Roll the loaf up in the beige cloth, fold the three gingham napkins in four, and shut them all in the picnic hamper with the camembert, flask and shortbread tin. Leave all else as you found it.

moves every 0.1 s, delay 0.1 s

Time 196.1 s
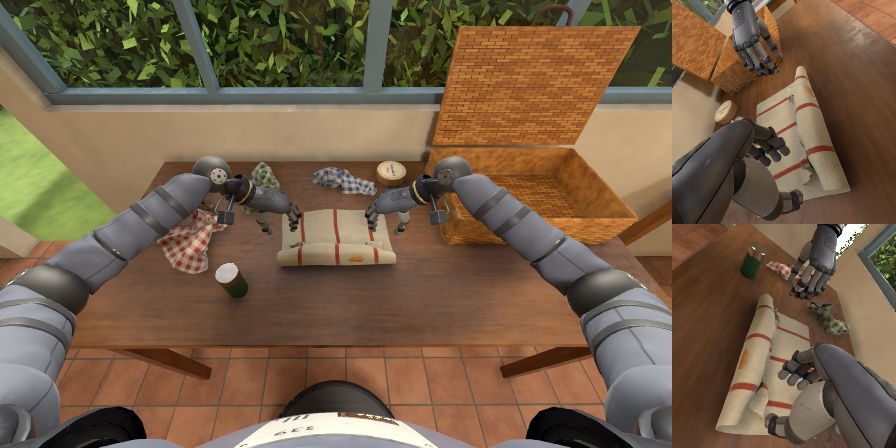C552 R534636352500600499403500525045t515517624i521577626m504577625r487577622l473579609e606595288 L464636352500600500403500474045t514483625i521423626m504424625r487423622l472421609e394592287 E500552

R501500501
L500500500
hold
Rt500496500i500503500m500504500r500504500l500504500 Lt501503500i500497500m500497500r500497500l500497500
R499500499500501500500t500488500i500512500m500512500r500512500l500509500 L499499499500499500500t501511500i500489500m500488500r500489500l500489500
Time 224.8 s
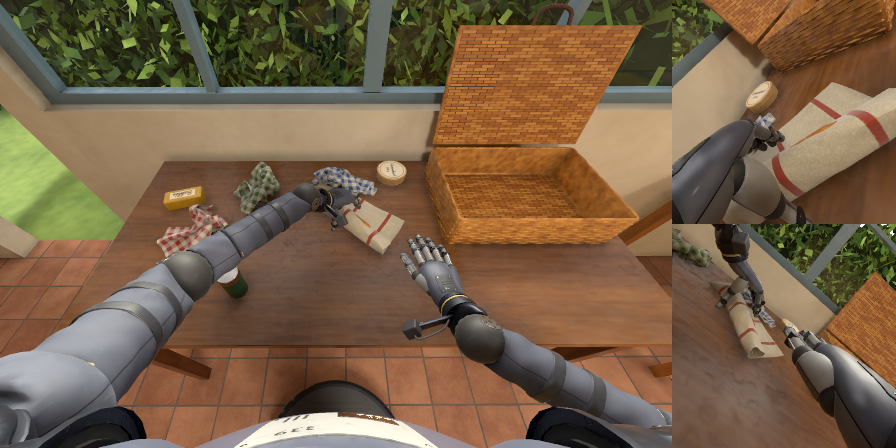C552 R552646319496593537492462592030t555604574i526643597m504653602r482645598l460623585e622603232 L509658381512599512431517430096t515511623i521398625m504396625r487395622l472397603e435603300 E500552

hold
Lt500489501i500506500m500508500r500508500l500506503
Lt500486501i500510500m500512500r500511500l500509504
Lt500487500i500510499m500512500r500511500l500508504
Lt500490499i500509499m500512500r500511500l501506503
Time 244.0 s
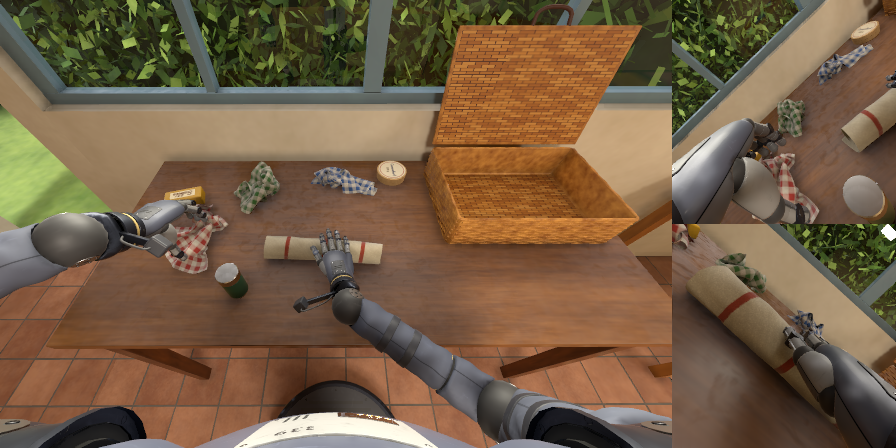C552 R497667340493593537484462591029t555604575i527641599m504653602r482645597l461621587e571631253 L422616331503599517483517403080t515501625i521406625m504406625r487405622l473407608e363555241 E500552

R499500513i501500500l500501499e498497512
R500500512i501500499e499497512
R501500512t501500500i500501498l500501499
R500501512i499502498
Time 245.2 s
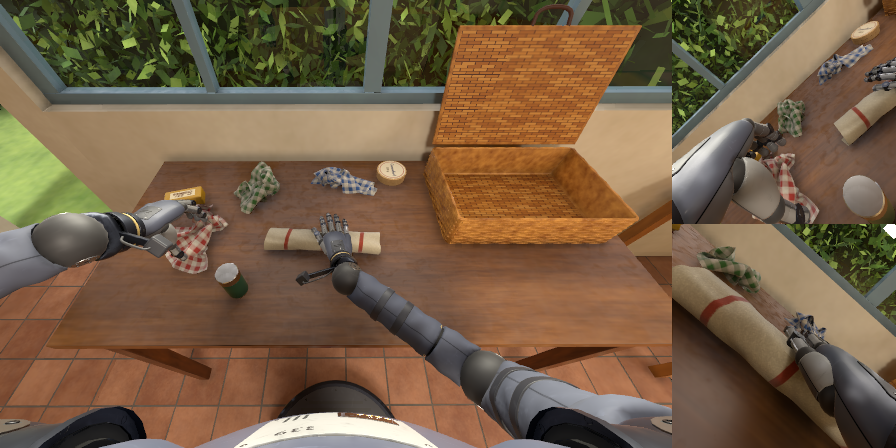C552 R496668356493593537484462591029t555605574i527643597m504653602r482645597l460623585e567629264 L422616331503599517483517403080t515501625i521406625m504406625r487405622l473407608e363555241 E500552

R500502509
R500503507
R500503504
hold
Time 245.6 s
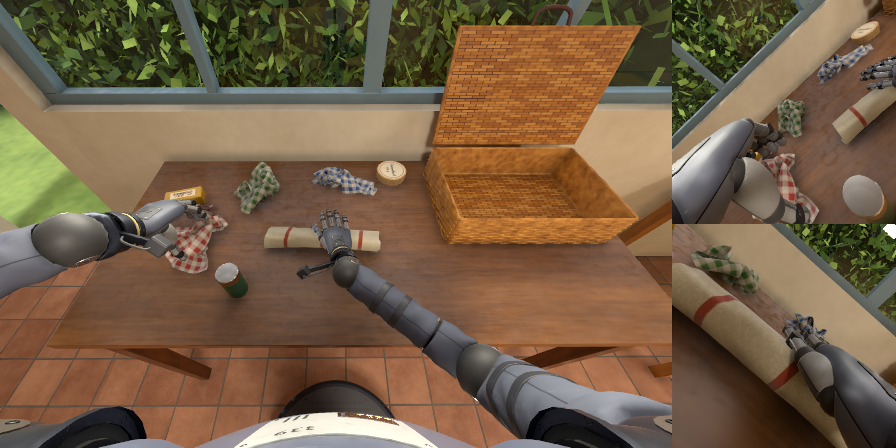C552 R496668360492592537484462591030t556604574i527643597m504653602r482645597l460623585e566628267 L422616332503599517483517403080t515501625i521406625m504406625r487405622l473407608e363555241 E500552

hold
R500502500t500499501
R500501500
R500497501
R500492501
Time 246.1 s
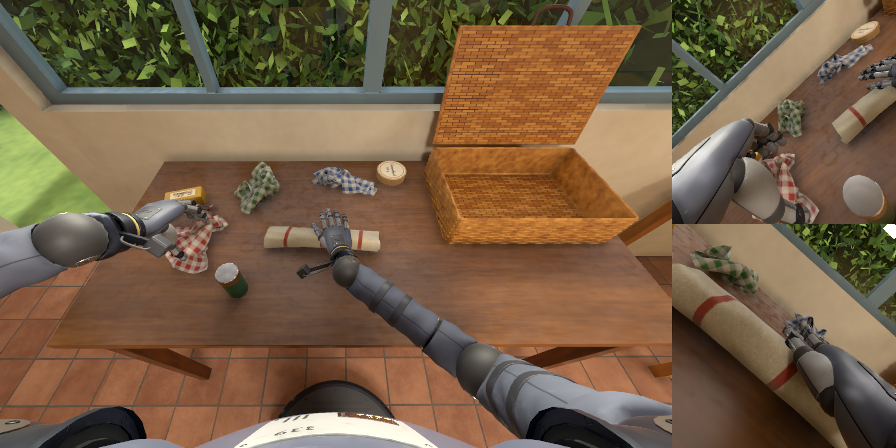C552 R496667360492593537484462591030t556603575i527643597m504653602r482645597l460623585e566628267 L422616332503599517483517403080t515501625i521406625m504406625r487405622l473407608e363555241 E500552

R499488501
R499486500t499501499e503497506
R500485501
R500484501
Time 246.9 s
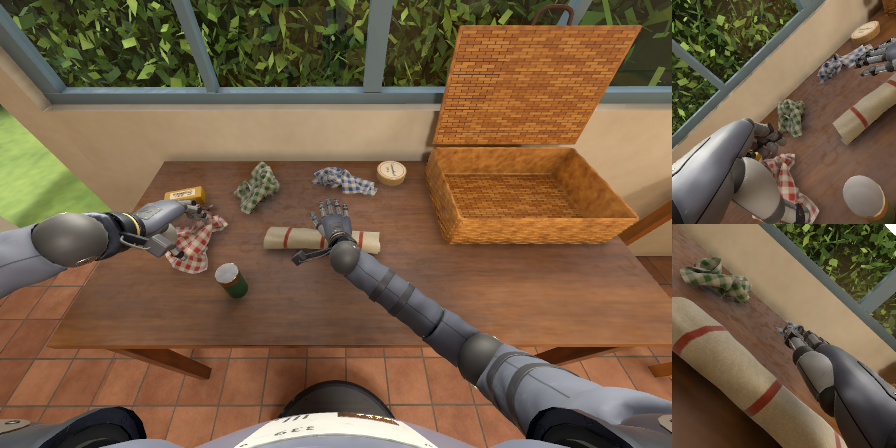C552 R496654360495594534485466593030t555604574i527643597m504653602r482645597l460623585e567626271 L422616331503599517483517403080t515501625i521406625m504406625r487405622l473407608e363555241 E500552

R498471498494503500500
R499471498494503499500e493493514
R499473497494503499500e492492515
R499476498494503499500
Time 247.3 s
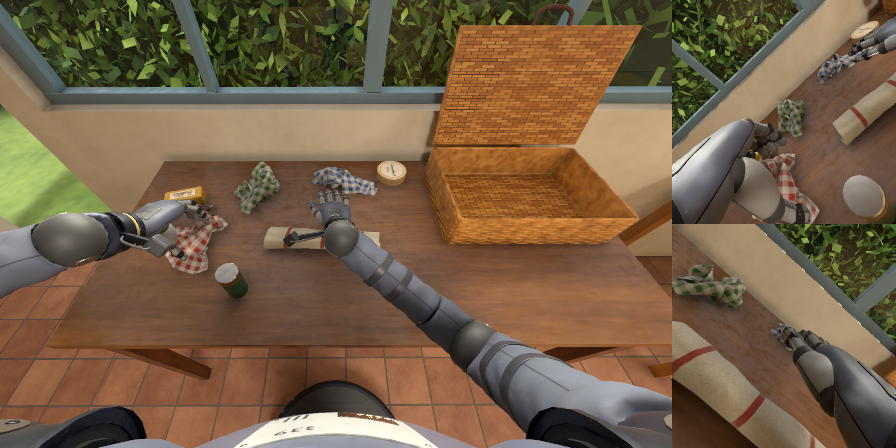C552 R496642359497597526489474596030t555604574i527643597m504653602r482645597l460623585e564624276 L422616331503599517483517403080t515501625i521406625m504406625r487405622l473407608e363555241 E500552

R499484499
R500491500498501500500
R500497499
hold
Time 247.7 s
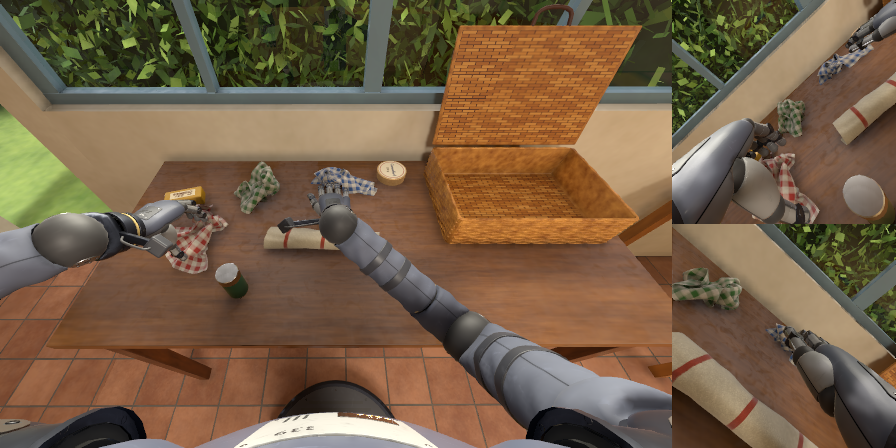C552 R495636358498598521491479597030t555604574i527643597m504653602r482645597l460623585e561622280 L422616331503599517483517403080t515501625i521406625m504406625r487405622l473407608e363555241 E500552

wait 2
Rt503498501i500499502
Rt519481511i498491510m500494506r500498502l500500501
Rt522453530i496480518m500479516r502489511l501498504
Rt500425543i495472521m500471518r503479517l505493509
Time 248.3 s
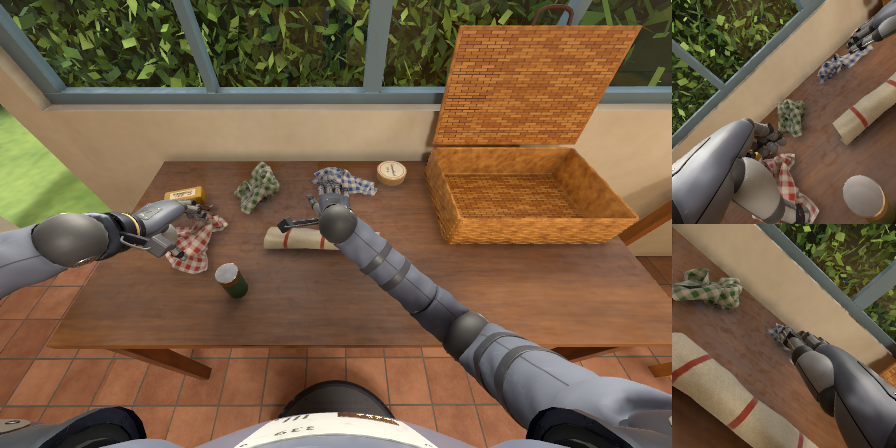C552 R495636358498598521491479597032t561599577i526641600m504652604r482644598l460623585e561622280 L422616331503599517483517403080t515501625i521406625m504406625r487405622l473407608e363555241 E500552

Rt456411539i496474516m500464515r504474517l509487513
Rt441430521i498483509m500474508r503475513l509486512
Rt460463504i499491504m500485503r502483507
Rt484482497i500496502l503494504
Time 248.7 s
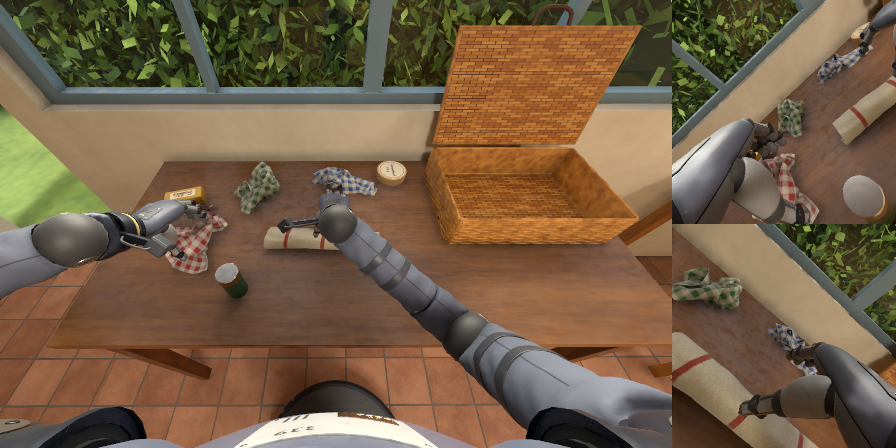C552 R495636358498598521491479597091t537505626i521610622m504612624r487616618l469610598e561622280 L422616331503599517483517403080t515501625i521406625m504406625r487405622l473407608e363555241 E500552

Rt492493498
hold
hold
R499501500t498501500i500499500m499498500r500498500l500499501 L501501499t500502500i500497500m500497500r500498500l499495498
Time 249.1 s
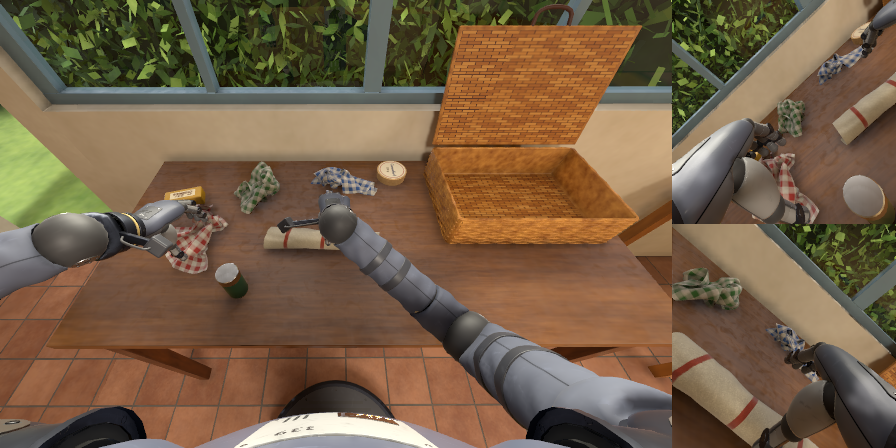C552 R495636358498598521491479597096t517488623i521605624m505607625r487607621l472604602e561622280 L422616331503599517483517403080t515501625i521406625m504406625r487405622l473407608e363555241 E500552

R498503500500501500500 L503504498
R496507500500503500500 L507509494500501500500r500498500
R493512500500506500500 L511513491500502501500
R491515500500507500500 L513516488499503501500
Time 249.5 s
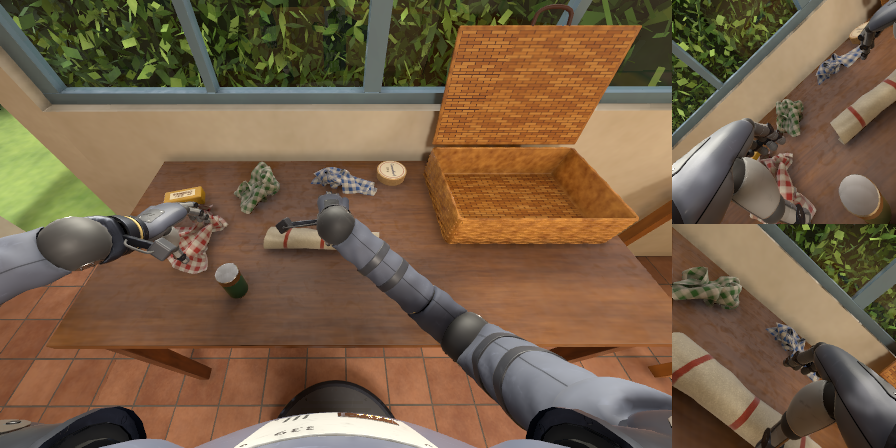C552 R494638358498598521493479598096t515489623i521601626m504605625r487605621l472603603e560622279 L423618330503599517483517403085t515503625i521403625m504403625r487403622l472403606e363556241 E500552

R491516500500507500500i500504499 L514518487499503500500
R492515500500506500500 L515519487499503500500
R493515500501506500500 L515518488499503500500
R495513501 L513518489499503500500
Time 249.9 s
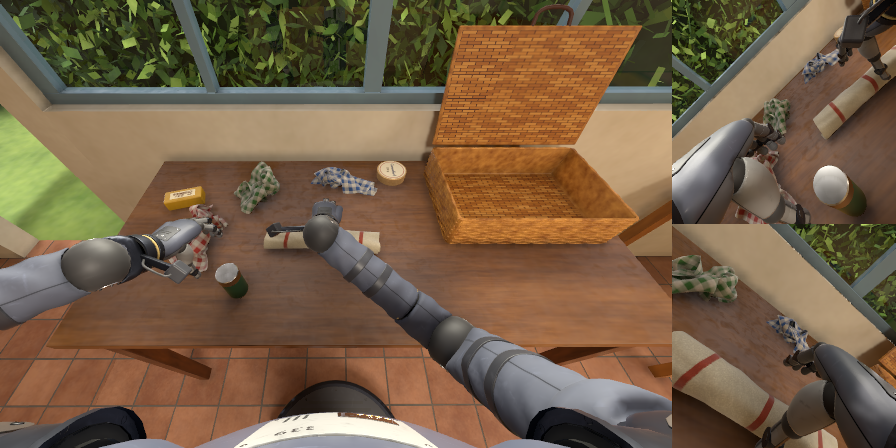C552 R491643358500598520502480598096t515489623i521602625m504605625r487605621l472603603e554623278 L428624326503599516479516404085t515503625i521403625m504403625r487403622l472402606e364562241 E500552

R498512501 L511519491499503500500
R500512501 L507519495
R500512501 L504519499
R501511502 L502519500
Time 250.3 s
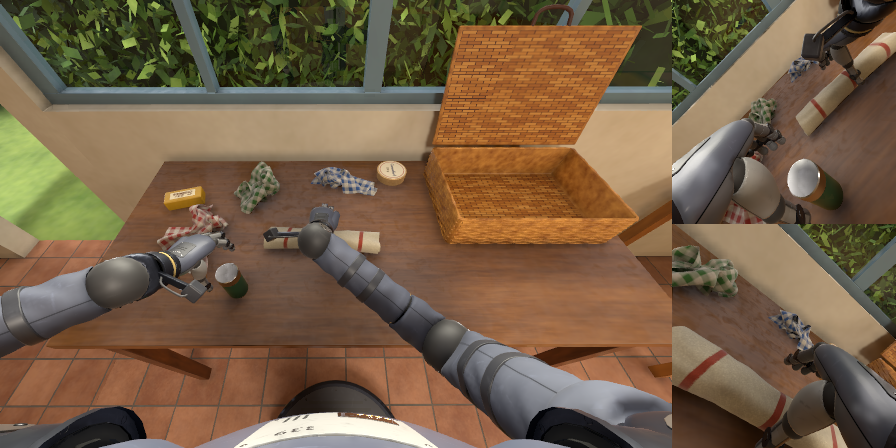C552 R489650358501598521506479598096t515489623i521604625m504605625r487605621l472603603e552624276 L434633321504599514475514404085t515503625i521403625m504403625r487403622l472402606e365570241 E500552

R500511502 L501519501e504513502
R500511502 L501519501
R500511501 L501519501
R500510501 L501518500
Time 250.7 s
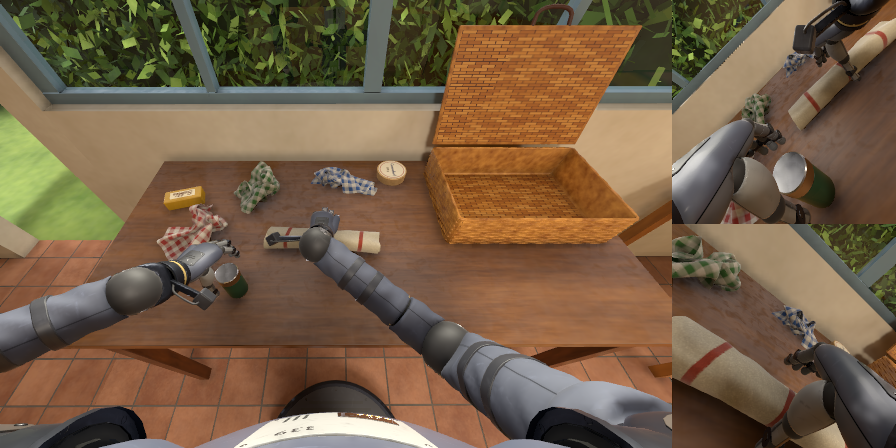C552 R489655359501598521506479598096t515489623i521604625m504605625r487605621l472603603e552624276 L434641322504599514475514404085t515503625i521403625m504403625r487403622l472402606e366576241 E500552

R500509501 L501516501
R500505501e501498502 L501511501
R501503501 L501506500
hold
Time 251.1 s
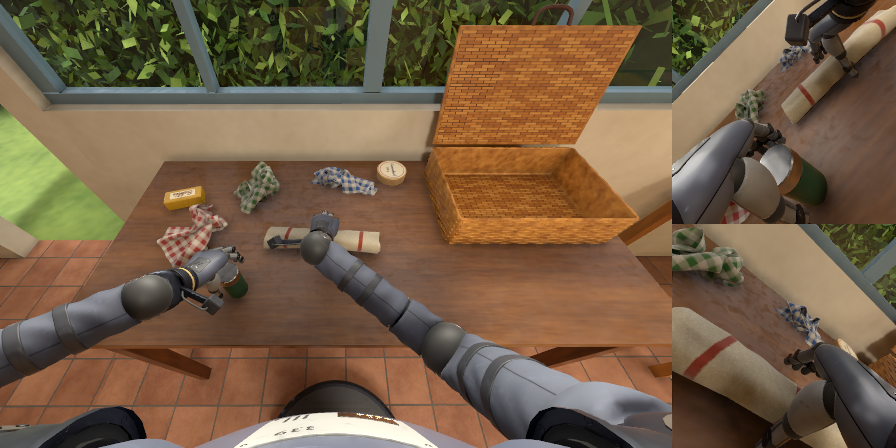C552 R489658360501598521506479598096t515489623i521604625m504605625r487605621l472603603e552624275 L435648322504599514475514404085t515503625i521403625m504403625r487403622l472402606e368581241 E500552

hold
hold
Rt500510501i500492501m500490501r500491500l500494503 Lt500493500i500509500m500508500r500508500l501507503
Rt500514501i500488501m500487501r500488500l501491504 Lt500489500i500512500m500512500r500511500l501511503
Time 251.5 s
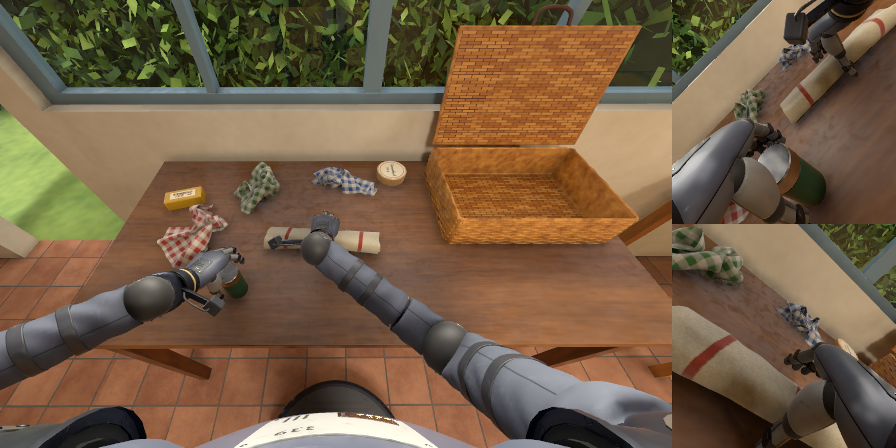C552 R490659360501598521506479598096t515490623i521604625m504605625r487605621l472603603e552624276 L435649322504599514475514404085t515503625i521403625m504403625r487403622l472403606e368581241 E500552

Ri500488500m500488500r500488500l501492504 Lt500490500i500512500m500512500r500511500l500511503
Ri500491499m500489499r500488500l500494503 Lt500490500i500512500m500512500r500512500l500512501
Ri500490500m500488500r500488500l500489502 Lt500490500i500512500m500512500r500512500l500512500
Rt500502498i500489500m500488500r500488500l500490502 Lt500491500i500510500m500511500r500511500
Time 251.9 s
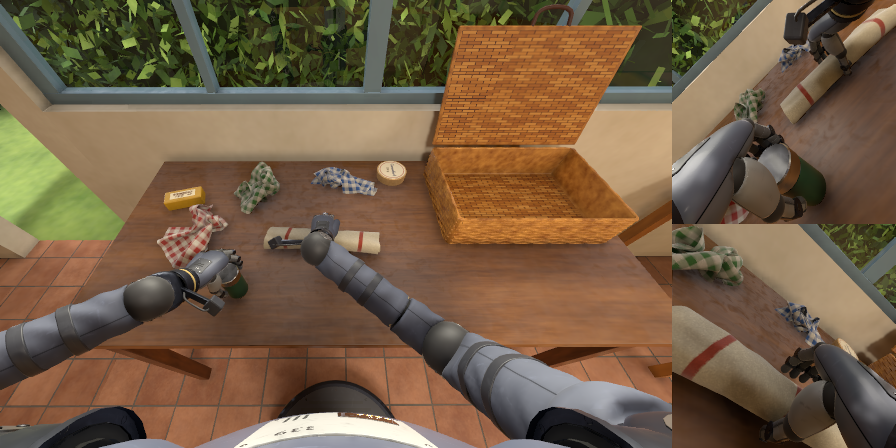C552 R490659360501598521506479598070t515505626i521589625m504590625r487590621l472594608e552624276 L435649322504599514475514404059t515491625i521418625m504417625r487416622l472416610e368581241 E500552

Rt500509499i500488500m500488500r500488500l500487500 Lt500496500i500499500m500499500r500505500l500503500
Rt500511500i500489500m500488500r500488500l500488500 Lt500495499i500502499m500500499r500503500l500501500
Rt500512500i500495500m500495500r500495500l500490500 Lt500488499i500506499m500502499
Rt500501500i500494500m500499500r500495500 Lt501484498i500510499m500506499
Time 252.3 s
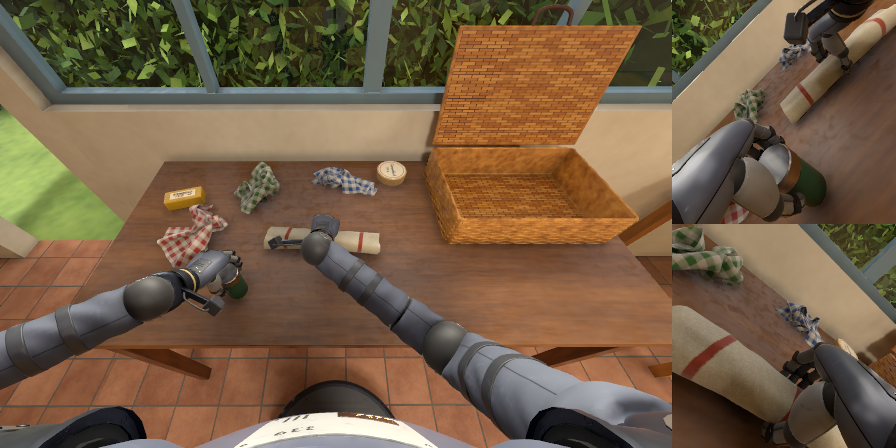C552 R490659360501598521506479598055t515507624i521577626m504577626r487576622l472577609e552624276 L435649322504599514475514404051t515487625i521422625m504421626r487426622l473425609e368581241 E500552

Rt499501500i500493499r500495500
Lt501482497i499512498m500508498r500503500l500503500
Rt500509500i500496499m501497499r500495499l500499500
Rt500516500i500493499m501496499
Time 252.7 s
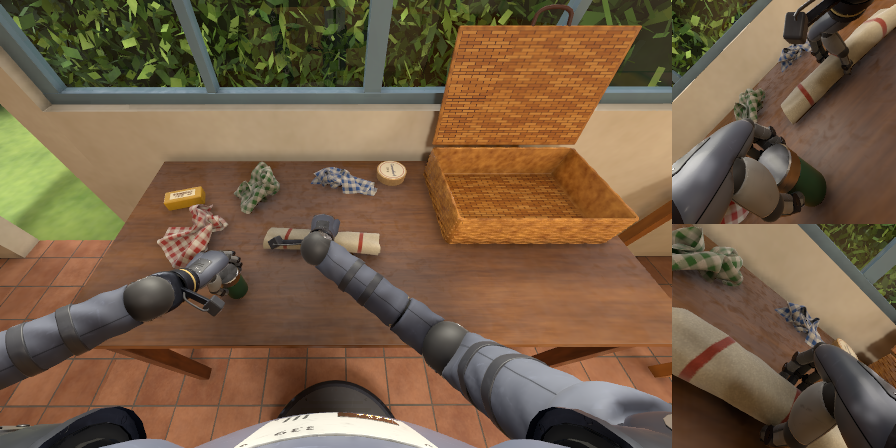C552 R490659360501598521506479598056t515504624i521574626m504576626r487573622l472572609e552624276 L435649322504599514475514404048t515486625i521423625m504423625r487429622l473427609e368581241 E500552

Rt501522499i500490498m500495499 Ll500501500
Rm500495499
Rr501496499l500499500
Rt500521499
Rr501497499
hold
Rr500497499
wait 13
R500500500 L500499500
R500498500 L500497500
R500494500 L500493500
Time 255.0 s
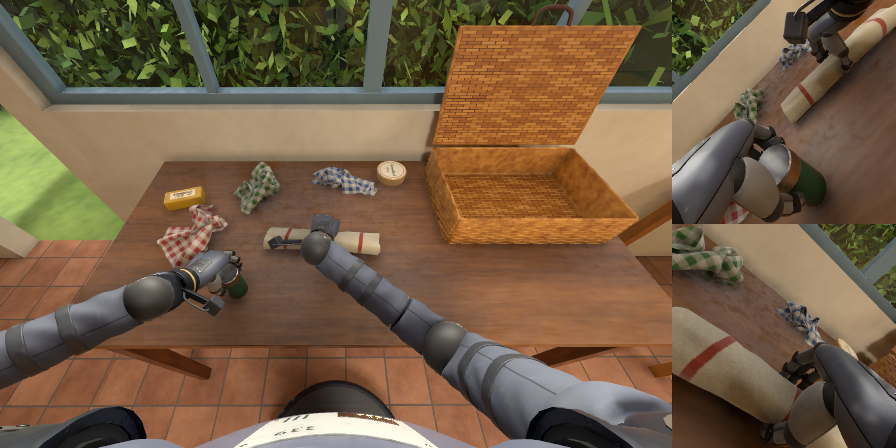C552 R490659360501598521506479598054t515506624i521575626m504575625r487574622l472571609e552624276 L435649322504599514475514404048t515486624i521423625m503423625r487430622l473428609e368581241 E500552

R500490500 L500489500
R500486500 L500486500
R500485499t501521498 L501484499
R500485499 L501484500
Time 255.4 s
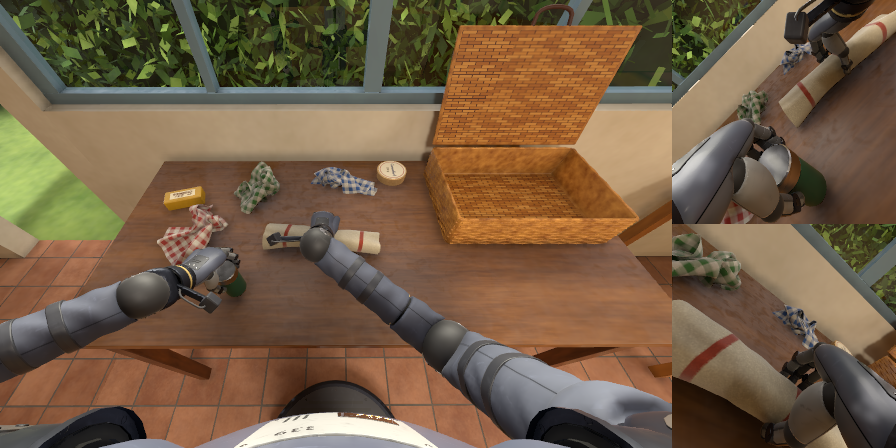C552 R490655360501598521506479598054t515507625i521575626m504575626r487572621l472571609e552624276 L435645322504599514475514404048t515486625i521423625m503423625r487430622l473428609e368579241 E500552

R501485499i500488498 L501485500
R505484498m500493498l500499500 L500486500t499482497m501507499
R510484496499500500500i500487498 L500485500
R516483493t500521498 L501483501
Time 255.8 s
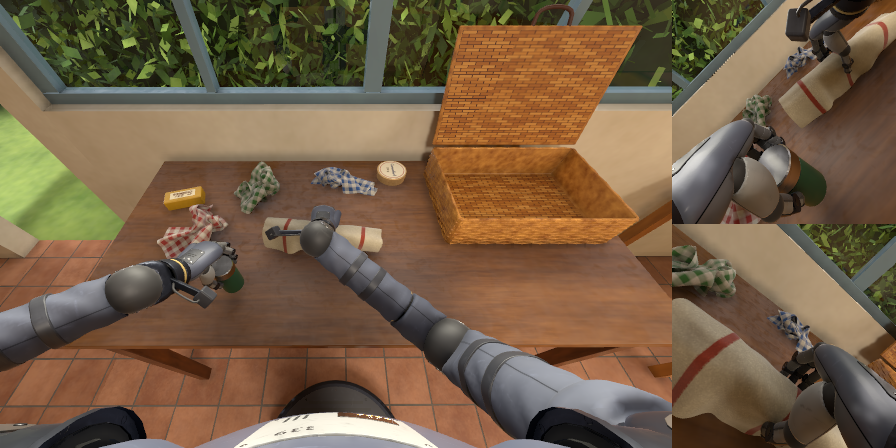C552 R490649359501598521506479598053t516508624i521576626m504575626r487572621l472570609e552623277 L435639322504599514475514404048t515486625i521423625m504423625r487430622l473428609e366575241 E500552

R521481491 L501481503
R523480490500499500500e521501499 L501479505
R523480490499498499500 L501478507
R523480490 L502478507
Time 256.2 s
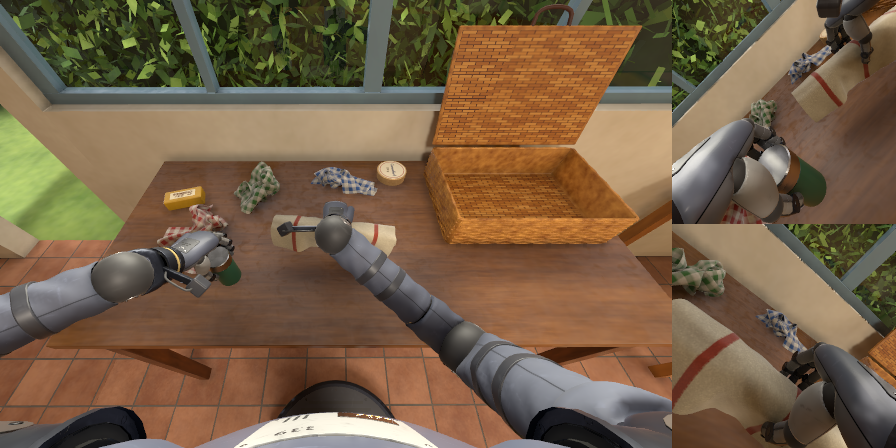C552 R500640356501598520505480598053t516508624i521576626m504575626r487572621l472570609e559624276 L435631324504599514475514404048t514486624i521423625m504423626r487430622l473428609e365571243 E500552

R523481490499499500500e524496502 L502478507t502482497
R524481490e530492507 L502477507
R524480490499499500500e526493505 L502477507
R523480490499499500500e520496500 L502478507
